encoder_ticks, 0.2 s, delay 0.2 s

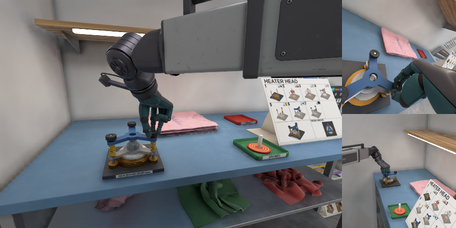R joints -50 86 95 -37 -85 89, 514 390 115, -1 0 -100, 81 -58 0, 19, tips 16 29 121, 24 62 123, 5 65 123, -8 29 69, -16 30 60. Torso joints 715. Base. Camera 68 422 291, 95 -18 -26, -18 -98 2
1477,3028,95,1630,1086,3057,19,16,29,121,24,62,123,5,65,123,-8,29,69,-16,30,60,715,0,0,2048

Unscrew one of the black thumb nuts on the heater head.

1553,3021,20,1824,1439,2438,4,16,47,115,23,54,121,5,55,119,-8,28,65,-16,31,58,715,0,0,2048
